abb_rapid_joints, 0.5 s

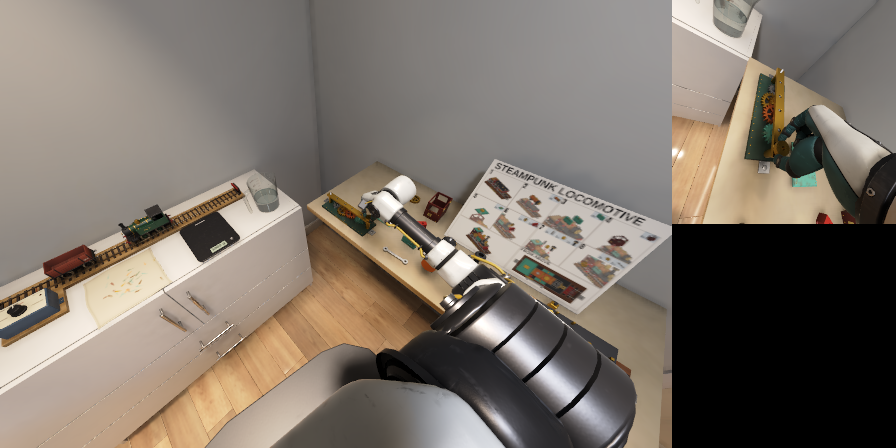R joints 3 44 98 34 -63 18, 465 -472 71, 0 0 -100, 98 -18 0, 10, tips 12 29 124, 19 63 125, 7 45 69, -10 42 62, -22 41 56. Torso joints 435. Base. Head -34 48. Camera 57 -50 677, 55 -38 -75, -57 -82 0
MoveAbsJ [2.8,44.5,98.1,34.2,-62.8,17.6], vmax, fine, tool0;
g_MoveTo 9.7;
Set_thumb [12.0,29.0,124.5];
Set_index [18.6,62.9,125.2];
Set_middle [6.7,44.6,69.4];
Set_ring [-9.5,41.6,62.0];
Set_little [-21.8,40.8,56.1];
Set_torso [435.4];
Set_base [0.0,0.0,0.0];
Set_head [-34.4,48.0];

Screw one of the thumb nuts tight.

MoveAbsJ [2.8,44.4,98.1,34.1,-62.9,17.7], vmax, fine, tool0;
g_MoveTo 16.9;
Set_thumb [14.5,24.6,124.5];
Set_index [14.7,68.3,125.3];
Set_middle [6.7,44.6,68.6];
Set_ring [-9.5,41.6,62.2];
Set_little [-21.5,40.8,55.6];
Set_base [-0.1,0.1,0.0];
